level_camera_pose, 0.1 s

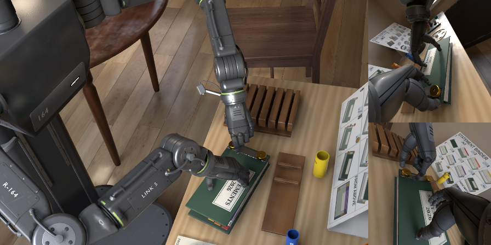R -2 864 604, 1 100 0, 97 -1 24, 66, tips 12 0 104, 18 78 105, 3 79 105, -11 78 102, -23 79 90. L 31 857 721, 0 100 1, -15 -1 99, 22, tips 13 -15 105, 13 -64 105, 6 -37 62, -8 -34 56, -18 -33 50. Base. Camera 915, -9 72 68, 99 12 0
R500716401501600500597499524066t500500500i500500500m500500500r500500500l500500500 L508714430500600501485499599022t500500500i500500500m500500500r500500500l500500500 B500500500

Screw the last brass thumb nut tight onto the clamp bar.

R500720400500600500597500523051t505509501m496505501 L507715430499600501462499592022t500500499m499500499r500500499l500500499
